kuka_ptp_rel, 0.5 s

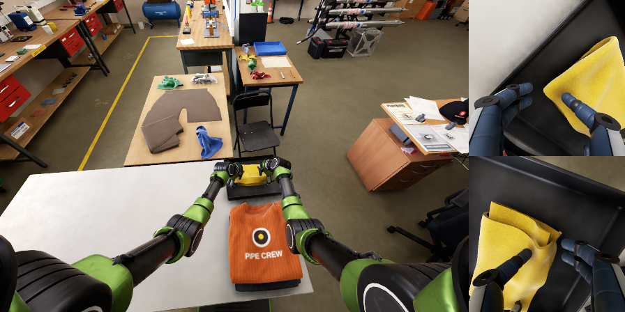R joints -1 22 59 28 -46 138, 658 -173 47, 3 3 -100, -86 -50 -4, 45, tips 0 -32 146, 12 31 146, -12 30 147. L joints -20 24 55 24 -40 145, 635 -11 47, 5 -5 -100, 75 -66 7, 45, tips 0 32 146, 12 -30 146, -12 -31 147. Torso joints 753. Base. Head 0 52. Camera 111 -1 952, 62 0 -79, 0 -100 0

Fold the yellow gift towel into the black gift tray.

R: PTP_REL {A1 1.15, A2 -4.01, A3 14.93, A4 -2.98, A5 -10.36, A6 4.73}
R: GRIP(45.2)
L: PTP_REL {A1 0.56, A2 -4.35, A3 15.40, A4 -3.52, A5 -10.51, A6 4.97}
L: GRIP(45.3)
